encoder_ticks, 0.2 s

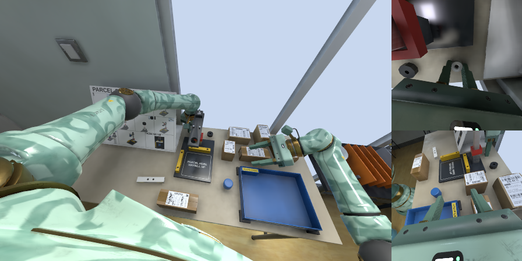R joints 40 24 -32 81 -124 107 -109, 467 -86 127, -21 79 -57, 97 25 0, 65. L joints 79 24 -104 53 111 -75 46, 574 237 12, 0 0 -100, 10 100 0, 25. Torso joints 362. Base. Head 22 49. Camera 129 30 595, 60 25 -76, 38 -92 0
2507,2322,1687,2971,641,3263,807,65,2941,2325,867,2651,3307,1190,2575,25,362,0,0,2048,2303,2611

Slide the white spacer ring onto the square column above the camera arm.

2508,2322,1687,2969,641,3263,806,65,2938,2322,870,2644,3310,1193,2568,14,362,0,0,2048,2302,2610
